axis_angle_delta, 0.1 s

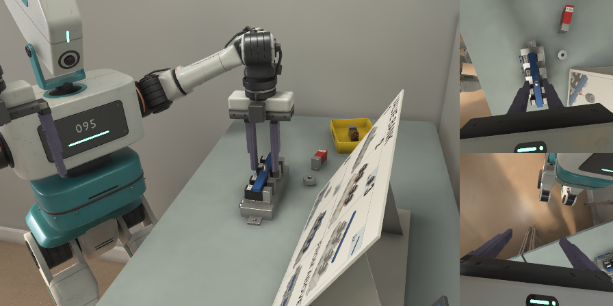R 340 -190 193, 0 0 -100, 0 100 0, 128. L 473 263 81, 0 0 -100, 85 53 0, 36. Base. Camera 1043 -260 532, -70 53 -47, 64 76 -9

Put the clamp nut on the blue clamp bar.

left position: 0.1 0.1 2.2; rotation: 0.00 0.00 1.00 1.5; gripper: 5.0
base: 0.0 0.0 0.0
